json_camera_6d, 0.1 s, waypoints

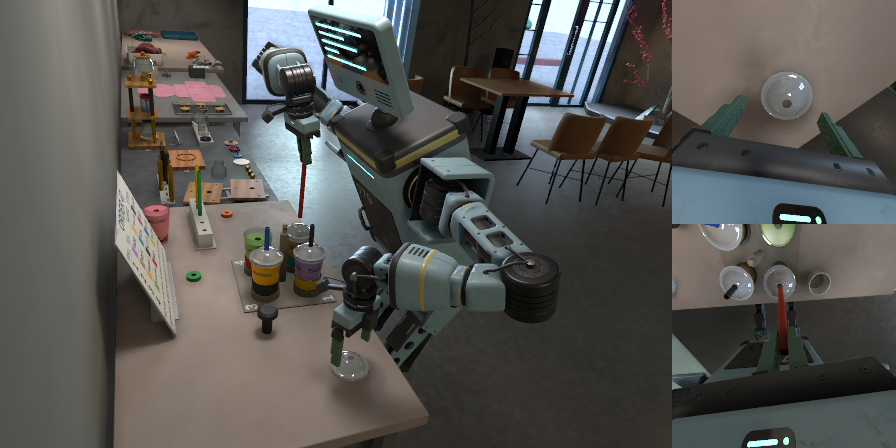R -81 -173 1282, 7 84 55, -51 -44 74, 12. L 34 271 1064, -10 88 46, 61 -31 73, 100. Base. Camera 784, 10 -88 -46
{"right": {"position": [-0.081, -0.173, 1.282], "rotation": [-0.858, 0.327, -0.395, -0.509, -0.441, 0.739], "gripper": 0.012}, "left": {"position": [0.034, 0.271, 1.064], "rotation": [-0.783, -0.356, 0.510, 0.614, -0.306, 0.728], "gripper": 0.100}, "base": [0.000, 0.000, 0.000]}

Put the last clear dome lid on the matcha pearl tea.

{"right": {"position": [-0.083, -0.151, 1.292], "rotation": [-0.858, 0.327, -0.395, -0.509, -0.441, 0.739], "gripper": 0.009}, "left": {"position": [0.032, 0.309, 1.088], "rotation": [-0.783, -0.356, 0.510, 0.613, -0.306, 0.728], "gripper": 0.094}, "base": [0.000, 0.000, 0.000]}
